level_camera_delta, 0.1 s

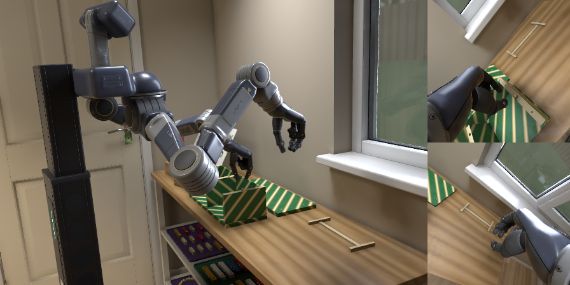R 197 237 1054, 0 100 0, 92 0 40, 14, tips 15 32 125, 23 61 126, 6 61 126, -10 40 66, -22 39 60. L 80 396 1327, 0 100 0, -100 0 -6, 7, tips 17 -31 125, 15 -62 125, 6 -43 74, -10 -40 66, -22 -39 59. Base. Camera 1330, -1 20 98, 100 6 0

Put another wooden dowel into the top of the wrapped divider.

R500500502500500500501t500500500m500500500r500500500l501500499 L475499546500500500499t498499500i500501500m500500500r500500500l500500500 B500500500
